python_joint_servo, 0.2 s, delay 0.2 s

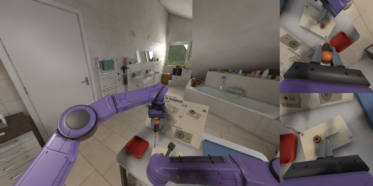R joints 101 21 74 116 18 113 79, 489 -43 56, 65 -21 -73, -31 -95 0, 0. L joints 123 5 64 57 93 111 -156, 572 27 214, 0 0 -100, -26 96 0, 29. Torso joints 684. Base. Camera 138 20 588, 90 21 -38, 23 -97 0
right.servo_j([1.763, 0.363, 1.288, 2.030, 0.306, 1.979, 1.382])
right.gripper.move(0.000)
left.servo_j([2.144, 0.092, 1.117, 1.003, 1.623, 1.938, -2.722])
left.gripper.move(0.029)
torso.move(0.684)
base.move(0.000, 0.000, 0.000)

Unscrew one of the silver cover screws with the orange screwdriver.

right.servo_j([1.739, 0.361, 1.281, 2.015, 0.309, 1.961, 1.384])
left.servo_j([2.132, 0.099, 1.097, 1.031, 1.647, 1.886, -2.493])
left.gripper.move(0.000)
